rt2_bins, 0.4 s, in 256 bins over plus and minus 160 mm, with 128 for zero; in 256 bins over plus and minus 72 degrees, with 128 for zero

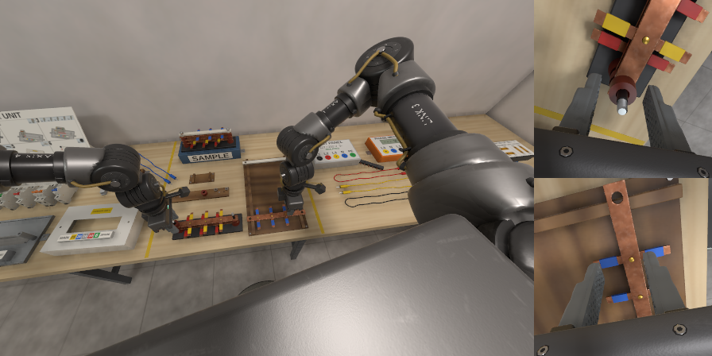R 386 -197 60, 0 0 -100, -98 19 0, 38. L 450 199 64, 0 0 -100, -100 0 0, 41. Base. Camera 121 -24 643, 57 -19 -80, -32 -95 0

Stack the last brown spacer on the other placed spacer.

0 128 128 128 128 128 128 167 129 128 136 128 128 128 160 128 128 128
